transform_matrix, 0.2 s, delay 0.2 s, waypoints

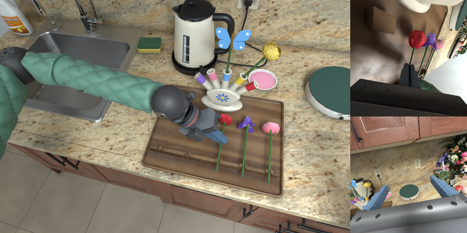R 537 -553 353, 100 2 -7, 3 -100 7, 110. L 602 -181 36, 8 -71 -69, 8 -69 72, 3. Camera 296 -197 631, 48 25 -84, 36 -93 -7
right matrix: 0.070 0.027 0.997 0.537 0.068 -0.997 0.022 -0.553 0.995 0.066 -0.072 0.353; gripper: 0.110
left matrix: 0.994 0.075 0.084 0.602 0.113 -0.690 -0.715 -0.181 0.004 0.720 -0.694 0.036; gripper: 0.003

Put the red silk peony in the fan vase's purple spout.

right matrix: 0.069 0.027 0.997 0.536 0.070 -0.997 0.022 -0.553 0.995 0.068 -0.071 0.353
left matrix: 0.956 0.107 0.274 0.610 0.264 -0.720 -0.642 -0.162 0.128 0.686 -0.716 0.080; gripper: 0.006
